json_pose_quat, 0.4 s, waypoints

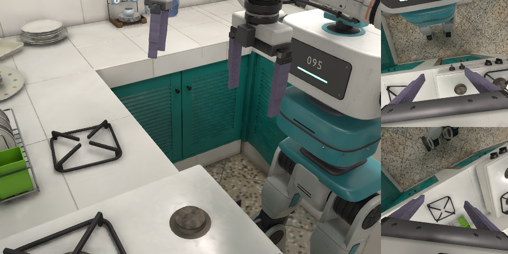R 408 -358 1186, 22 14 -97, 57 79 24, 128. L 371 39 1217, 0 0 -100, 0 100 0, 128. Camera 832 564 1603, -42 -71 -56, -86 50 0
{"right": {"position": [0.408, -0.358, 1.186], "rotation": [0.082, 0.309, 0.942, 0.101], "gripper": 0.128}, "left": {"position": [0.371, 0.039, 1.217], "rotation": [0.000, 0.000, 1.000, -0.001], "gripper": 0.128}}

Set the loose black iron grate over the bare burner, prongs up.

{"right": {"position": [0.445, -0.471, 1.161], "rotation": [0.089, 0.605, 0.759, 0.225]}}
